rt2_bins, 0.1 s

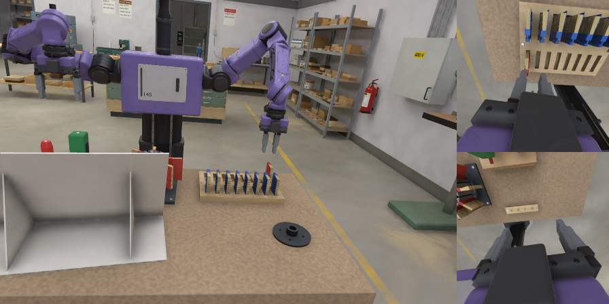R 369 -317 289, 0 0 -100, 0 -100 0, 94. L 439 392 154, -1 -1 -100, -19 -98 1, 27. Base. Camera 1401 19 515, -91 21 -36, 18 98 10

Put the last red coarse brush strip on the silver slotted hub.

0 128 128 128 128 128 128 0 128 128 116 128 129 129 182 128 128 128
